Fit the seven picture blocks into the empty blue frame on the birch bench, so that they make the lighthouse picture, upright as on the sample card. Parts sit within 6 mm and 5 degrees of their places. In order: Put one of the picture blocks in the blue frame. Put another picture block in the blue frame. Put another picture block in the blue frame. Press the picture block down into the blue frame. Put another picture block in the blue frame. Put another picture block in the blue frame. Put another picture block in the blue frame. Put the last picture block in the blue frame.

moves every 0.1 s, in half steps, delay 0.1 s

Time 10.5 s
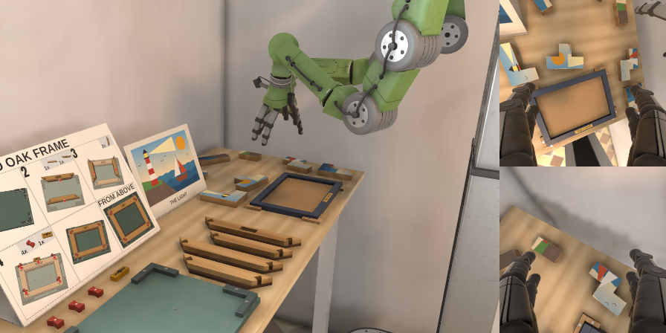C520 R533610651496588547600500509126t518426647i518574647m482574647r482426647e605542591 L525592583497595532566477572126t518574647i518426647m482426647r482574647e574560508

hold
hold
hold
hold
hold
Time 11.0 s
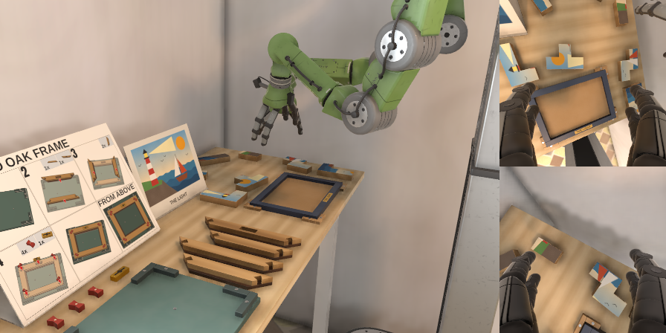C520 R533610651496588547600500509126t518426647i518574647m482574647r482426647e605542591 L525592583497595532565477572126t518574647i518426647m482426647r482574647e574560508

hold
R495502489500496500500t500501500 L496502486501492502500t500497500i500503500m500503500r500497500
R490504476500490500500t500505501i500493502m500493502r500507502 L490506467500484504500t500492500i500509500m500509500r500491500
R481510456500482500500t500501500i500499500m500499500r500501500 L483514442499470507500t500488500i500512500m500512500r500488500
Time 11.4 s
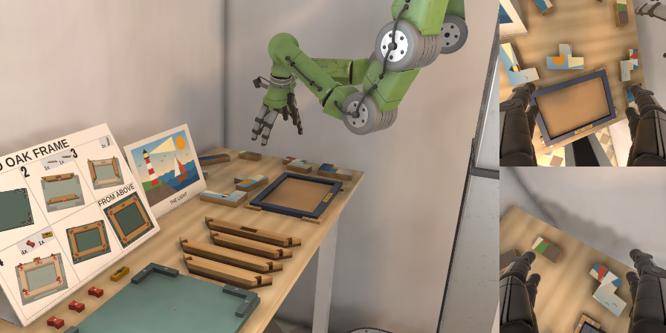C520 R532610651496588547600500509126t518426647i518574647m482574647r482426647e605542590 L525592582496595532564477573126t518573647i518427647m482427647r482573647e574560507

R473514438501476502500t500505501i500492502m500492502r500508502 L476518419498458510500t500489500i500511500m500511500r500489500
R467518423503470501500t500498499i500502499m500502499r500498499 L470524402497450512500t500492500i500511500m500511500r500489500
R462520416502466499500 L466526391496444515500t500494500i500511500m500511500r500489500
R459522415500464500500t500497499 L464528387493440514500t500495500i500511500m500511500r500489500
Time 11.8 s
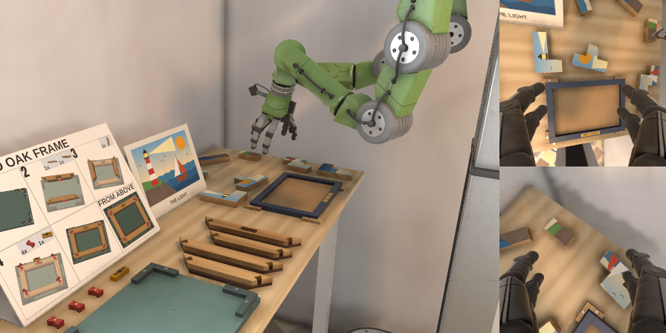C520 R525614637487588546596499529124t518430647i518569648m482569648r482431648e606544586 L518597564480594527538483591101t518559647i518442647m482442647r482558647e584564494

R459522415499464503500 L465528389491438515500t500495500i500511500m500511500r500489500
R459524415499464503500 L466528391489438514500t500493500i500511500m500511500r500489500
R459522415501464502500 L466528391488438512500t500492500i500511500m500511500r500489500
R461522415500464500500 L466528391485436511500t500491500i500512500m500512500r500488500
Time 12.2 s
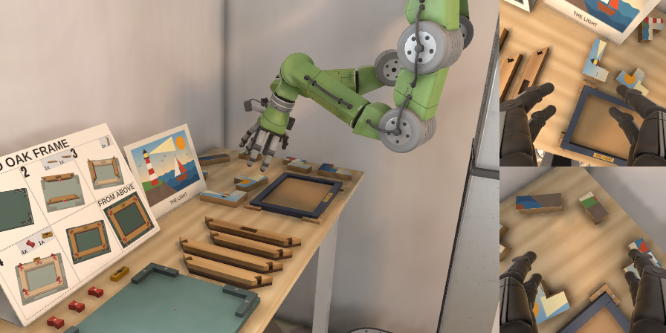C520 R517618621476588542587500550126t518427646i518572647m482572647r482428647e606546583 L511602543464593511502489599084t518553647i518454647m482454647r482546647e590564488

R461522415501464502500 L466528392485438511500t500491500i500511500m500511500r500489500
R464520422499466503500 L470526400486442508500t500491500i500505500m500505500r500495500
R470516430498470501500 L473522413487450506500t500492500i500504500m500504500r500496500
R478512450498478501500 L481516436489462505500t500494500i500501500m500501500r500499500
